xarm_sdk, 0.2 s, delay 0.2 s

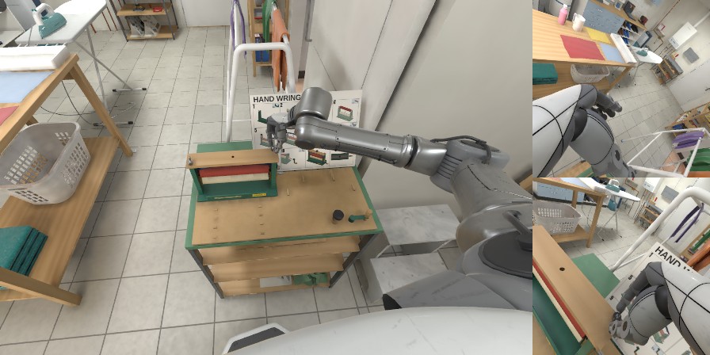R 659 -210 207, -3 15 -99, 98 20 0, 9, tips 15 32 135, 17 67 136, 6 47 80, -11 43 72. L 590 240 644, 61 -69 -39, -58 -72 37, 104, tips 9 10 133, 25 -112 135, 6 -113 135, -11 -113 131. Base. Head -17 52. Camera 127 -20 754, 59 -18 -79, -29 -96 0
right.set_servo_cartesian([658.9, -210.5, 206.9, 180.0, -8.8, 101.6])
right.set_gripper_position(71)
right.move_thumb(15.5, 32.2, 134.8)
right.move_index(16.5, 66.8, 135.6)
right.move_middle(6.3, 47.5, 80.0)
right.move_ring(-10.7, 43.5, 71.8)
left.set_servo_cartesian([590.4, 239.6, 643.6, 136.5, -57.4, -0.3])
left.set_gripper_position(850)
left.move_thumb(8.8, 9.9, 133.1)
left.move_index(24.9, -112.5, 134.8)
left.move_middle(6.5, -112.5, 135.3)
left.move_ring(-11.4, -113.3, 131.3)
base.move(0.0, 0.0, 0.0)
head.move(-17.1, 51.7)

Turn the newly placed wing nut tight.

right.set_servo_cartesian([660.7, -213.6, 228.9, 180.2, -6.9, 108.6])
right.set_gripper_position(0)
right.move_thumb(18.6, 45.8, 130.8)
right.move_index(14.6, 66.4, 134.7)
right.move_middle(6.2, 47.4, 79.9)
right.move_ring(-11.2, 43.5, 71.7)
left.set_servo_cartesian([591.0, 238.3, 643.6, 136.7, -57.4, -0.4])
